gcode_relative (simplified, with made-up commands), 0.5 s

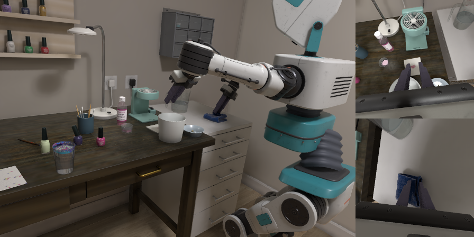R 599 -145 11, 15 47 -87, 5 -88 -47, 24. L 496 316 154, 57 2 -82, 3 -100 0, 26. Camera -371 1031 438, 71 -63 -31, -64 -76 10

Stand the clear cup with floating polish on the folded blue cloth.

T1 G91 G1 X-1.6 Y-5.7 Z10.5 A-0.2 B-0.1 C0.0 S24.2
T2 G91 G1 X-5.6 Y13.4 Z0.6 A0.1 B-0.2 C1.2 S65.8
